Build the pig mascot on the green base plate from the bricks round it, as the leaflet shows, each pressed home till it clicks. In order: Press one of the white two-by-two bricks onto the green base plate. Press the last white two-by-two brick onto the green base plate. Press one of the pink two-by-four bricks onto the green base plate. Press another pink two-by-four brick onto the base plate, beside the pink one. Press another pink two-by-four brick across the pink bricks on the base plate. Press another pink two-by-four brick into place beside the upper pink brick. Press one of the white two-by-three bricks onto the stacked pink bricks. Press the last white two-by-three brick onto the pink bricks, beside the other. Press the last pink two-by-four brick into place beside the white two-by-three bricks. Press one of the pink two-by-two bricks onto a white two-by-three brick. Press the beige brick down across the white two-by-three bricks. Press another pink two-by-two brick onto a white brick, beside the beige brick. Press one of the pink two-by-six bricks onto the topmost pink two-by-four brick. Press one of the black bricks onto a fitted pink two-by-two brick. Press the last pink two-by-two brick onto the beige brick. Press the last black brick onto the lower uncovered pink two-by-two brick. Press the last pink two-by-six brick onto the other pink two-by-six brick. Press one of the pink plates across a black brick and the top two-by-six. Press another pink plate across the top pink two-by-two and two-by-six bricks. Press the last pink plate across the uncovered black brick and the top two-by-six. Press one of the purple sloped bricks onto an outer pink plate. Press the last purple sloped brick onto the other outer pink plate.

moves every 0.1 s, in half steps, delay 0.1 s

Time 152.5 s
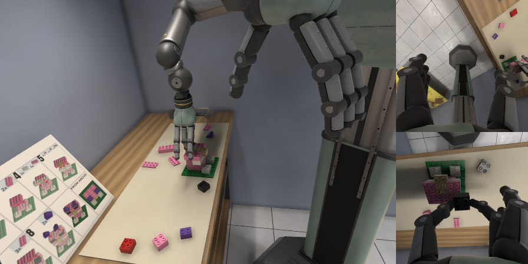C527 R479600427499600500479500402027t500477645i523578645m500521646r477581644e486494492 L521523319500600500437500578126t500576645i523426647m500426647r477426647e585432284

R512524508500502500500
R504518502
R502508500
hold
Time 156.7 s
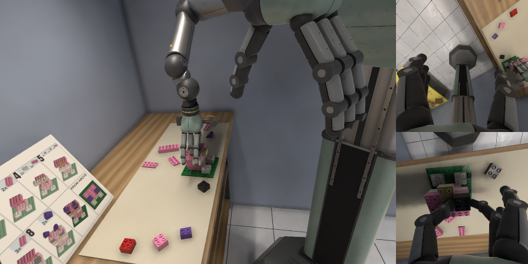C527 R482608430499600497476497403024t500479644i523578645m500521646r477579645e487495493 L521523319500600500437500578126t500576645i523426647m500426647r477426647e585432284

R504500500m500501500
R504498500t500499500
R504494498m500500499
R502480498t500496500i500502499m500504500r500502499
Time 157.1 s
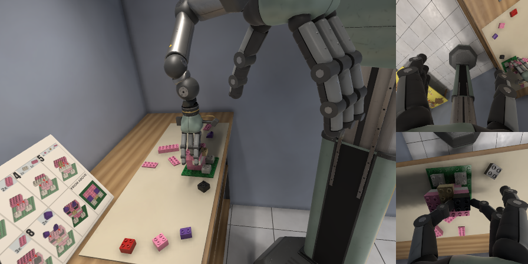C527 R482608430500600498476498403029t500476644i523578645m500523646r477579645e487495494 L521523319500600500437500578126t500576645i523426647m500426647r477426647e585432284

R502468498t500490500i500513493m500509500r500512493
R500462492502498500500t500485500i500516491m500512500r500514492
R497462480502494500500t500488501i500518488m500511501r500516490
R489468456502486500500i500513491r500512491
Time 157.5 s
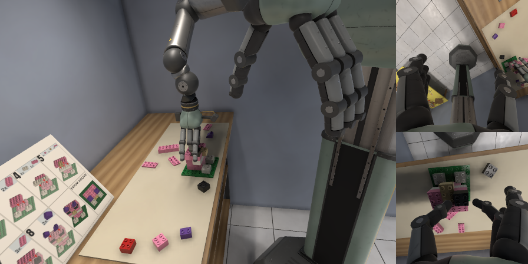C527 R482603429500600498477498403044t500469644i523588640m500530646r477587640e487494494 L521523319500600500437500578126t500576645i523426647m500426647r477426647e585432284

R480476435502476500500i500509493m500503500r500510492e456524445
R473482413502470500500i500505496e446532428
R471488401502466500500r500504497e443536410
R473496399502466500500i500502498e447532404
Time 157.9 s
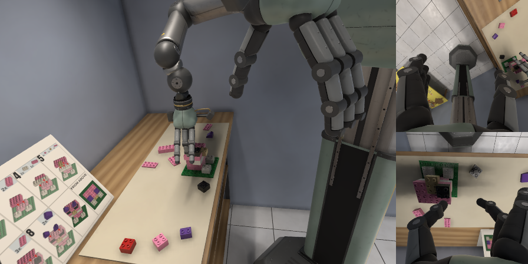C527 R477597416500600499493499400057t500462645i523601631m500537647r477600631e480498484 L521523319500600500437500578126t500576645i523426647m500426647r477426647e585432284

R471498399500466502500i500501499r500501499e451514396
R473504399500464502500e455498391
R471508399502464500500e458486387
R469512401500466500500e470494389
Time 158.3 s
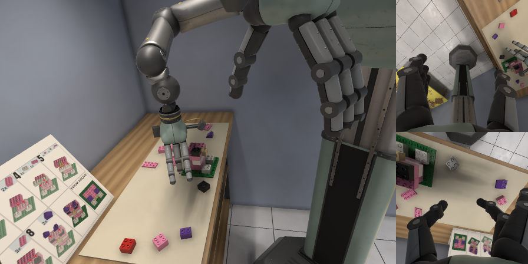C527 R470598394500600500520500402057t500462645i523602629m500537646r477602629e468502462 L521523319500600500437500578126t500576645i523426647m500426647r477426647e585432284

R469516401500466502500
R471522403500466502500
R473530405498466500500
R475540411498468500500
